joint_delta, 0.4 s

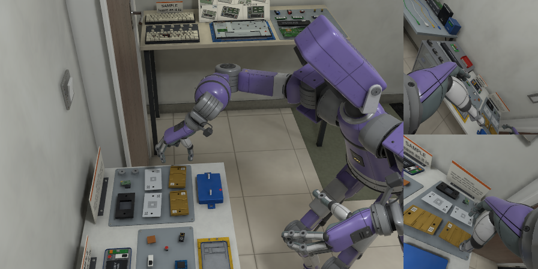R joints 110 62 -65 113 -128 96 -105, 555 -308 97, 0 0 -100, 85 -53 0, 73, tips 15 3 124, 24 89 126, 6 92 125, -10 40 66. L joints 91 50 -3 104 84 -88 88, 547 233 342, 18 -93 -31, -91 -28 31, 96, tips 15 12 123, 21 -106 124, 4 -106 125, -13 -107 122. Torso joints 312. Base. Camera 1032 613 1029, -41 -66 -63, -85 53 -1

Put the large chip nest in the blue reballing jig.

R452506480505461454525488t500505500i500498500m500496500r500501500 B500500500
